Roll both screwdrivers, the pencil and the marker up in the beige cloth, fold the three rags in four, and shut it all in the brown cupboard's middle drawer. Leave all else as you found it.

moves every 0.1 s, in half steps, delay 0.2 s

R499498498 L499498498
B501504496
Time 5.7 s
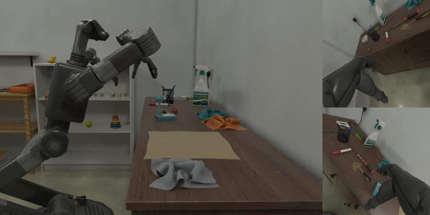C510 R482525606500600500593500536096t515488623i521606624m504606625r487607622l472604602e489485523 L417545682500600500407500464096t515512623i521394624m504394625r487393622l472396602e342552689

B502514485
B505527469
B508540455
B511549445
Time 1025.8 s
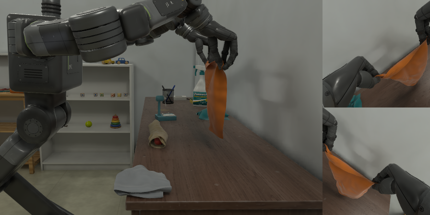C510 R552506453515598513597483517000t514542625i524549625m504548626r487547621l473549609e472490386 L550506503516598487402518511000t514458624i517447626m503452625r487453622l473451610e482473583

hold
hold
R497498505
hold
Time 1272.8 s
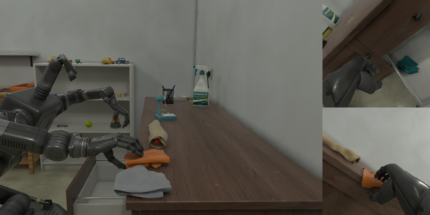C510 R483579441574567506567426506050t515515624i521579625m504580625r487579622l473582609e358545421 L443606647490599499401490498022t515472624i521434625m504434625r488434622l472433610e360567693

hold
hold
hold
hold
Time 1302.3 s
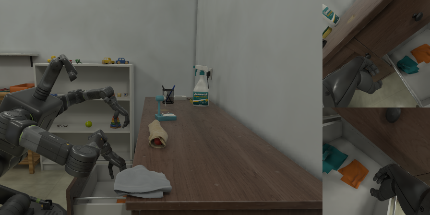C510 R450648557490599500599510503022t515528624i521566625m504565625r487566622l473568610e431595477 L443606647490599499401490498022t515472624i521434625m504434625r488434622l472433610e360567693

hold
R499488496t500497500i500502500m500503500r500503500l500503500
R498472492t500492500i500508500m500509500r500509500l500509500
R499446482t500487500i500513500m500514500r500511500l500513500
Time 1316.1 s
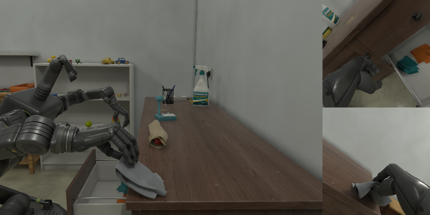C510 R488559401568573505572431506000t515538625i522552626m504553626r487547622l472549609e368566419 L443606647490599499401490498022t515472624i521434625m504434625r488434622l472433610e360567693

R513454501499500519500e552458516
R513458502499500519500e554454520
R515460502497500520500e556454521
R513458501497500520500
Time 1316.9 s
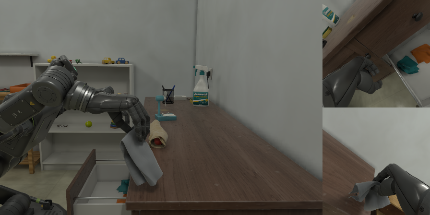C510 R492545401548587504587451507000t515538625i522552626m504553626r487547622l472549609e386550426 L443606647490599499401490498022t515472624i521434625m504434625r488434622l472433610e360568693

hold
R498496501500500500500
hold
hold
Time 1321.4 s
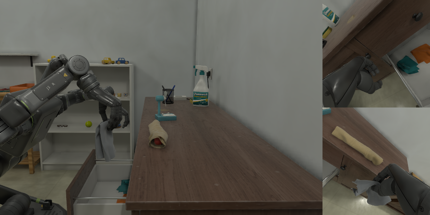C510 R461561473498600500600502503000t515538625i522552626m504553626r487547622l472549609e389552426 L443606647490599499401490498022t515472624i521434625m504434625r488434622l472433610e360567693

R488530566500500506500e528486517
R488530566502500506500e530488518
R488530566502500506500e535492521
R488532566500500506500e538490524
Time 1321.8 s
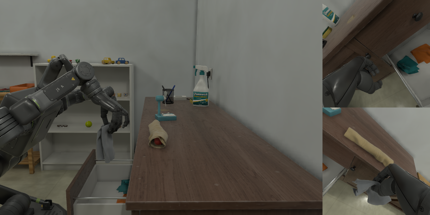C510 R458567486493600500600507503000t515538625i522552626m504553626r487547622l472549609e394550429 L443606647490599499401490498022t515472624i521434625m504434625r488434622l472433610e360567693

R488532566500500506500e541490528
R488532566500500506500e541494528
R487532564502500506500e540492530
R485536563502500506500
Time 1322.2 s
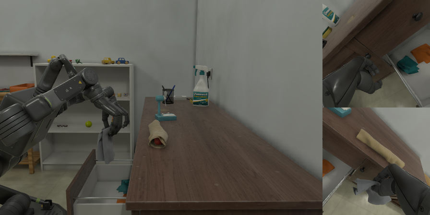C510 R456574499489599499599511503000t515538625i522552626m504553626r487547622l472549609e401548434 L443606647490599499401490498022t515472624i521434625m504434625r488434622l472433610e360567693

R482536561501500504500
R479538558
R479540558501500502500
R479540556
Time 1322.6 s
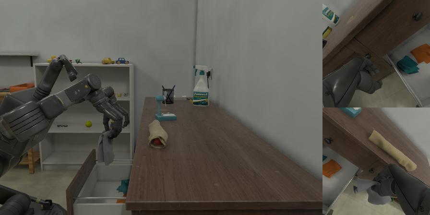C510 R453582513486599500599514503000t515538625i522552626m504553626r487547622l472549609e408548439 L443606647490599499401490498022t515472624i521434625m504434625r488434622l472433610e360567693

R477542557501500502500
R477542557e536496540
R477542557501500502500e537496543
R477542557e540504545
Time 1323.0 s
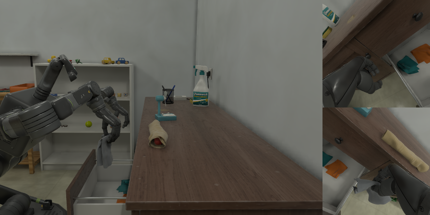C510 R449590523485599500599515503000t515538625i522552626m504553626r487547622l472549609e415548446 L443606647490599499401490498022t515472624i521434625m504434625r488434622l472433610e360567693

R477544557e542510551
R478542554501500502500
R475542551
R475548545
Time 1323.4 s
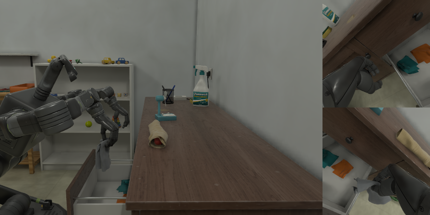C510 R444599535484599500599516503000t515538625i522552626m504553626r487547622l472549609e423548455 L443606647490599499401490498022t515472624i521434625m504434625r488434622l472433610e360567693

R475554536501500502500
R475556528
R473560520501500502500
R473564514501500502500e517532524
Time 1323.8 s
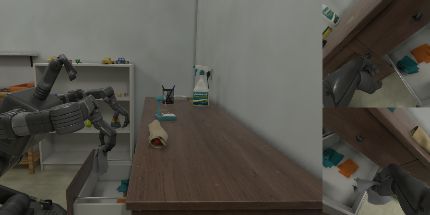C510 R440608543482598500598518503000t515538625i522552626m504553626r487547622l472549609e429553463 L443606647490599499401490498022t515472624i521434625m504434625r488434622l472433610e360567693

R472566512501500504500e516534520
R474566510
R475562507
R476552505501498502500
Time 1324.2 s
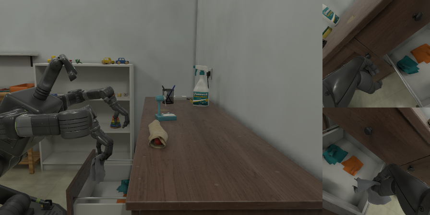C510 R435621546481598500598519503000t515538625i522552626m504553626r487547622l472549609e432560467 L443606647490599499401490498022t515472624i521434625m504434625r488434622l472433610e360567693

R482538503
R488524503
R496510501
hold
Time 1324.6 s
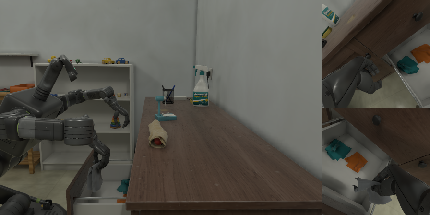C510 R431631547479598500598521504000t515538625i522552626m504553626r487547622l472549609e433566470 L443606647490599499401490498022t515472624i521434625m504434625r488434622l472433610e360567693

hold
hold
hold
hold
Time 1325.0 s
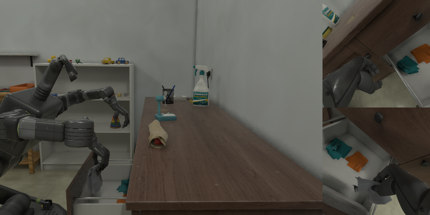C510 R431632547479598500598521504000t515538625i522552626m504553626r487547622l472549609e433566470 L443606647490599499401490498022t515472624i521434625m504434625r488434622l472433610e360567693

R499496496
hold
hold
hold
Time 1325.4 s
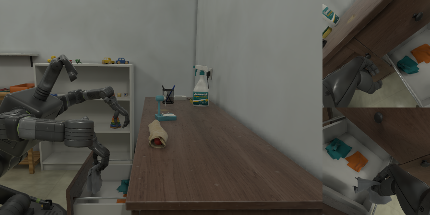C510 R431632547479598500598521503000t515538625i522552626m504553626r487547622l472549609e433566469 L443606647490599499401490498022t515472624i521434625m504434625r488434622l472433610e360567693

hold
hold
hold
hold
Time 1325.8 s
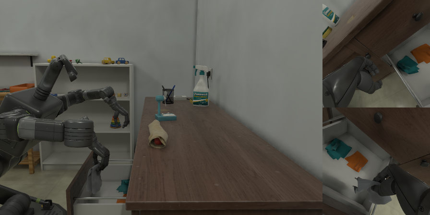C510 R431632547479598500598521504000t515538625i522552626m504553626r487547622l472549609e433566469 L443606647490599499401490498022t515472624i521434625m504434625r488434622l472433610e360567693

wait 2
R499502498498502501500
R497506497499502502500
R497510497
R497510497501500502500
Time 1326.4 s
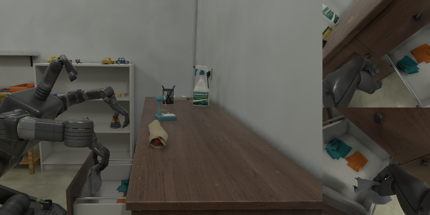C510 R431632547479598499598521503000t515538625i522552626m504553626r487547622l472549609e433566470 L443606647490599499401490498022t515472624i521434625m504434625r488434622l472433610e360567693

R497510497501500502500
R495510497501500504500
R495510497
R495510497501500502500e500502500
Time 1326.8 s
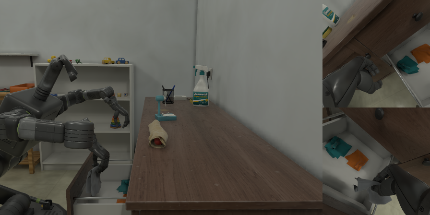C510 R431635546477597500597523503000t515538625i522552626m504553626r487547622l472549609e433568469 L443606647490599499401490498022t515472624i521434625m504434625r488434622l472433610e360567693

R497510497499500502500
R497510497
R497510497501500504500
R495510497501500504500
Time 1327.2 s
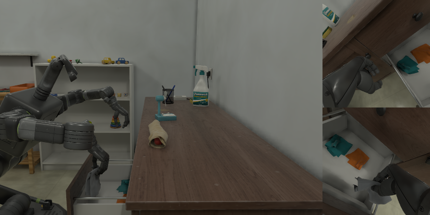C510 R430637546475597499597525502000t515538625i522552626m504553626r487547622l472549609e433568469 L443606647490599499401490498022t515472624i521434625m504434625r488434622l472433610e360567693

R495510497
R495510497499500502500
R497512497
R497512497501500502500
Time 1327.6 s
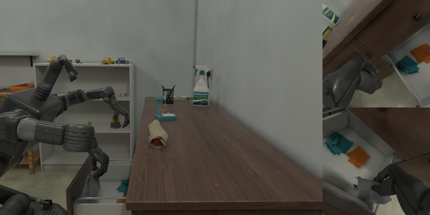C510 R429639546473596499596527503000t515538625i522552626m504553626r487547622l472549609e433570469 L443606647490599499401490498022t515472624i521434625m504434625r488434622l472433610e360567693

R497510497501500504500
R497510497
R497510497
R495512495499500502500
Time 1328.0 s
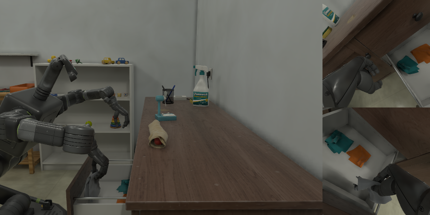C510 R429642545471596499596529503000t515538625i522552626m504553626r487547622l472549609e433572468 L443606647490599499401490498022t515472624i521434625m504434625r488434622l472433610e360567693

R495510497499500504500
R495510497
R497510497501500502500
R497510497501500502500
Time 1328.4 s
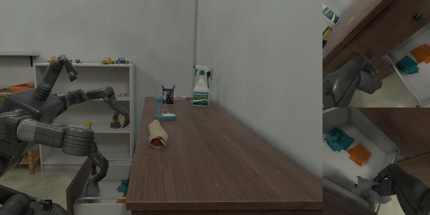C510 R428644545469595499595531503000t515538625i522552626m504553626r487547622l472549609e433574468 L443606647490599499401490498022t515472624i521434625m504434625r488434622l472433610e360567693

R497510497
R495510497501500504500
R495510497
R497512497499500504500
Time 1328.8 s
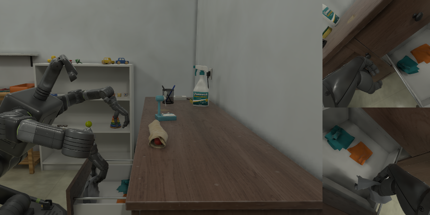C510 R428647544468595499595532503000t515538625i522552626m504553626r487547622l472549609e432575468 L443606647490599499401490498022t515472624i521434625m504434625r488434622l472433610e360567693

R497510497
R497510497
R495510497501500502500
R495512497501502504500e498502501
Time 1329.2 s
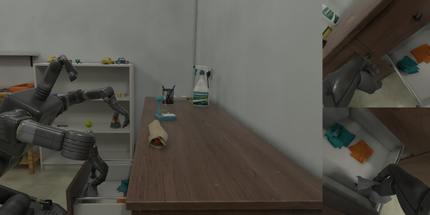C510 R427649544466594499594534502000t515538625i522552626m504553626r487547622l472549609e432577467 L443606647490599499401490498022t515472624i521434625m504434625r488434622l472433610e360567693

R497510497
R497510497501500502500
R495510497499500502500
R497512497499500504500
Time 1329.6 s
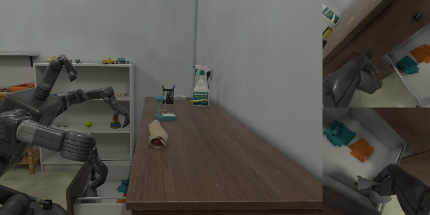C510 R427651544464593499593536502000t515538625i522552626m504553626r487547622l472549609e432577467 L443606647490599499401490498022t515472624i521434625m504434625r488434622l472433610e360567693

R497510497
R497510497501500502500
R495510497501500502500
R495510497
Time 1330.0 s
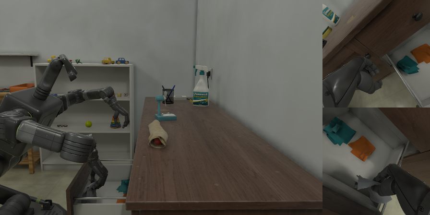C510 R426654543462592499592538502000t515538625i522552626m504553626r487547622l472549609e431579467 L443606647490599499401490498022t515472624i521434625m504434625r488434622l472433610e360567693

R497510497501500504500
R497510497
R498508499499500502500
R498504499
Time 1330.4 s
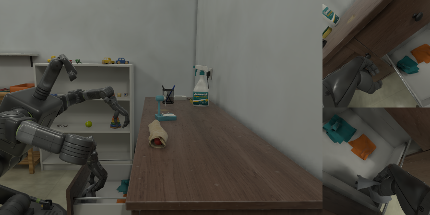C510 R425656543460592499592540502000t515538625i522552626m504553626r487547622l472549609e431580466 L443606647490599499401490498022t515472624i521434625m504434625r488434622l472433610e360567693

R498500499500500500500
hold
R499498498
R500498500
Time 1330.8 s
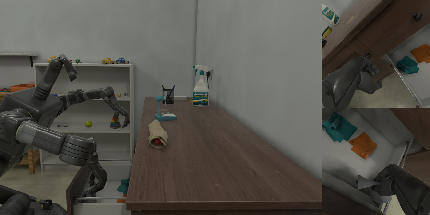C510 R425657543459591499591541502000t515538625i522552626m504553626r487547622l472549609e431581467 L443606647490599499401490498022t515472624i521434625m504434625r488434622l472433610e360567693

hold
hold
hold
hold
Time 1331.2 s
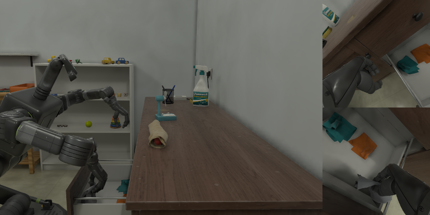C510 R425657543459591499591541502000t515538625i522552626m504553626r487547622l472549609e431581467 L443606647490599499401490498022t515472624i521434625m504434625r488434622l472433610e360567693

hold
hold
R500500500501500502500
R502504499501500504500
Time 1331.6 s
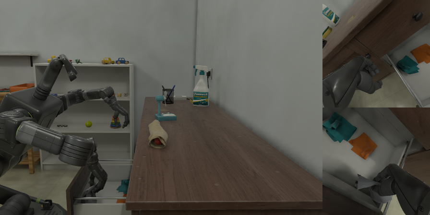C510 R425657543459591499591541502000t515538625i522552626m504553626r487547622l472549609e431581467 L443606647490599499401490498022t515472624i521434625m504434625r488434622l472433610e360567693

R506508498500500506500
R506510498500500506500
R506508500500500506500
R506508500
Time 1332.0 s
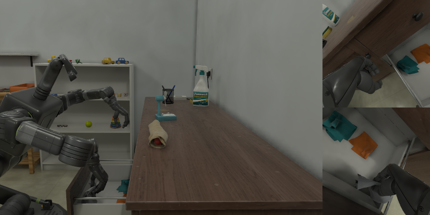C510 R426659543456590499590544502000t515538625i522552626m504553626r487547622l472549609e431582467 L443606647490599499401490498022t515472624i521434625m504434625r488434622l472433610e360567693

R506508500500500506500
R506510498500500506500
R506510498502500506500
R506510498502500506500
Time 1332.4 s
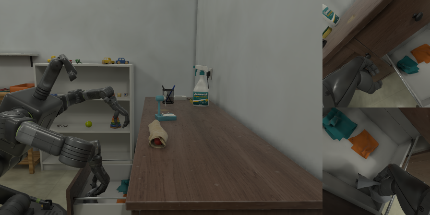C510 R427661543453588498588547502000t515538625i522552626m504553626r487547622l472549609e431583467 L443606647490599499401490498022t515472624i521434625m504434625r488434622l472433610e360567693

R506510498500500506500
R506510500500500506500
R506510500500500506500
R506510500500500506500
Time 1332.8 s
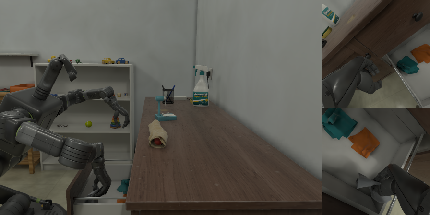C510 R429663543449586498586551502000t515538625i522552626m504553626r487547622l472549609e431584467 L443606647490599499401490498022t515472624i521434625m504434625r488434622l472433610e360567693

R508508500500500506500e504500505
R508508500500500506500e504500505
R508508498500500506500e502500506
R508508500502500506500
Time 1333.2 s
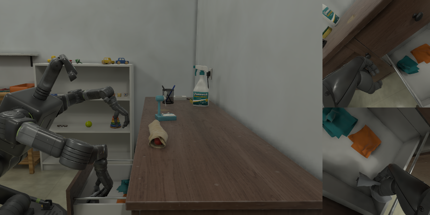C510 R430665543445583498583555502000t515538625i522552626m504553626r487547622l472549609e431584468 L443606647490599499401490498022t515472624i521434625m504434625r488434622l472433610e360567693

R508508500502500506500
R508508500
R508508500501500502500
R508506500501500502500
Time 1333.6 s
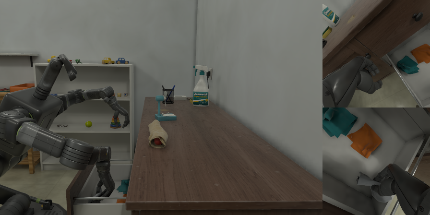C510 R432667543442581499581558502000t515538625i522552626m504553626r487547622l472549609e431585469 L443606647490599499401490498022t515472624i521434625m504434625r488434622l472433610e360567693

R508506500
R510504499
R510504499
R510504499
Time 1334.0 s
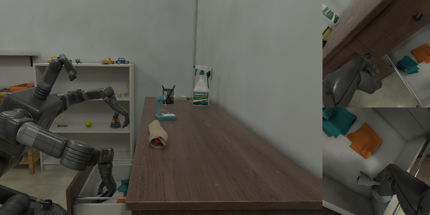C510 R434669543441581499581559502000t515538625i522552626m504553626r487547622l472549609e431586469 L443606647490599499401490498022t515472624i521434625m504434625r488434622l472433610e360567693

R510506499
R510504499
R510504499
R510504499
